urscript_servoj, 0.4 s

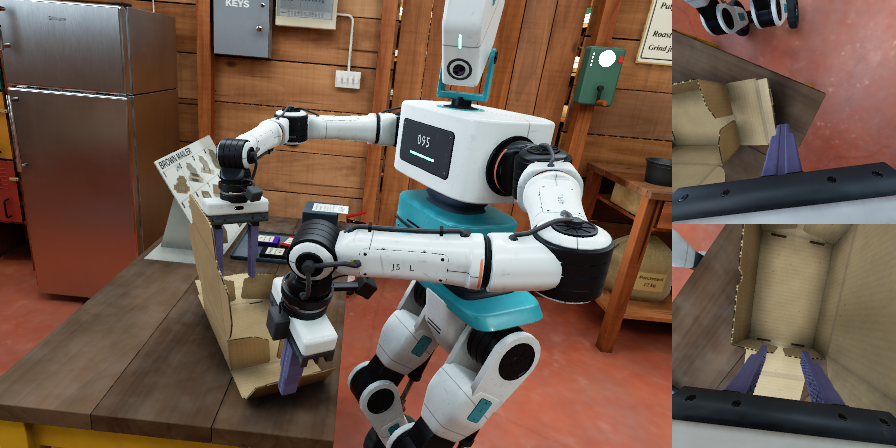R joints 88 19 -93 76 -89 82 -41, 528 -65 81, 0 7 -100, 99 12 1, 59. L joints 79 57 -85 87 95 -77 35, 507 292 61, 3 -24 -97, -10 97 -24, 0. Torso joints 326. Base. Camera 681 860 541, -36 -87 -34, -93 35 8
servoj([1.5338, 0.3351, -1.6220, 1.3234, -1.5483, 1.4373, -0.7079]) # right
rq_move(138) # right
servoj([1.3812, 0.9862, -1.4871, 1.5240, 1.6646, -1.3479, 0.6135]) # left
rq_move(255) # left
set_torso([0.326])
set_base([0.000, 0.000, 0.0000])

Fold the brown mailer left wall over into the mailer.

servoj([1.5131, 0.3255, -1.6336, 1.3015, -1.5529, 1.4260, -0.7214]) # right
rq_move(133) # right
servoj([1.3034, 0.9607, -1.4452, 1.4831, 1.7558, -1.2585, 0.5463]) # left
set_torso([0.325])
set_base([0.000, 0.000, -0.0006])
